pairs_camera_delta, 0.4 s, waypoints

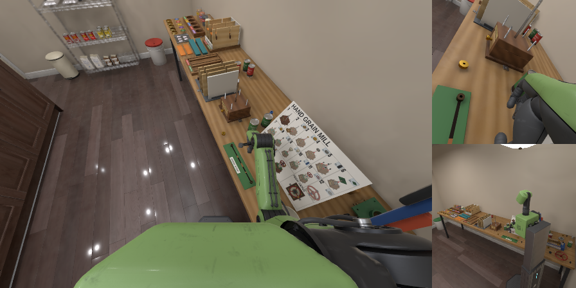R 175 6 785, 0 53 85, 6 -85 53, 28, tips 16 17 106, 16 77 107, 6 43 74, -10 40 66. Base. Head 0 58. Camera 734, 0 -53 -85

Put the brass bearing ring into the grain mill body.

position x=-1 y=+0 z=-1 rotation rx=+0.0 ry=-0.1 rz=-0.1 grip=-1 thumb thumb_x=+0 thumb_y=+0 thumb_z=+0 index index_x=-1 index_y=+0 index_z=+0 middle middle_x=+0 middle_y=+0 middle_z=+0 ring ring_x=+0 ring_y=+0 ring_z=-1 | base forward=-95 left=+6 turn_left=-7.9
